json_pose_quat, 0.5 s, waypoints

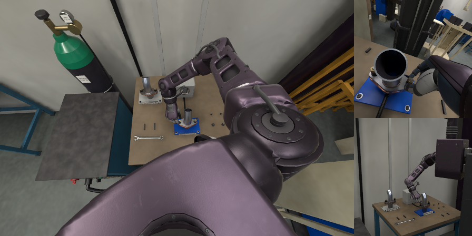R 326 -194 94, -23 -26 -94, -76 65 0, 7, tips 14 27 105, 14 56 107, 5 37 63, -8 34 55, -18 33 50. Base. Head -32 66. Camera 97 -39 735, 35 -21 -91, -53 -85 -1
{"arm": {"position": [0.326, -0.194, 0.094], "rotation": [0.161, 0.410, -0.895, 0.072], "gripper": 0.007, "thumb": [0.014, 0.027, 0.105], "index": [0.014, 0.056, 0.107], "middle": [0.005, 0.037, 0.063], "ring": [-0.008, 0.034, 0.055], "little": [-0.018, 0.033, 0.050]}, "base": [0.000, 0.000, 0.000], "head": [-0.560, 1.151]}

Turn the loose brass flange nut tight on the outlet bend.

{"arm": {"position": [0.314, -0.191, 0.094], "rotation": [0.159, 0.406, -0.897, 0.073], "gripper": 0.004, "thumb": [0.013, 0.027, 0.105], "index": [0.013, 0.052, 0.105]}, "base": [0.001, 0.000, 0.002], "head": [-0.558, 1.150]}
